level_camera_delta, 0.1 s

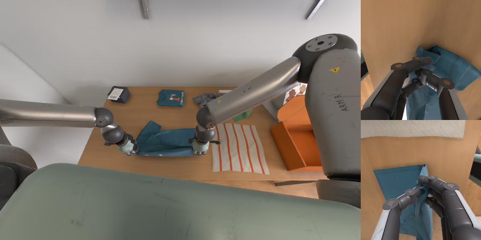R 95 638 228, 1 100 9, 1 9 -100, 1, tips 0 -5 143, 23 4 144, 0 13 147, -23 5 145. L -270 669 234, 0 100 8, 0 -8 100, 0, tips 0 -4 140, 23 11 139, 0 -16 150, -23 11 139. Base. Head 7 57. Camera 1564, 0 84 54, 100 0 0

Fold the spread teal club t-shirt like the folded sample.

R499524477495500500499t500507497i500500500m500489496r500499499 L500522477496500500500t500483488i500500500m500528488r500500500 E500500
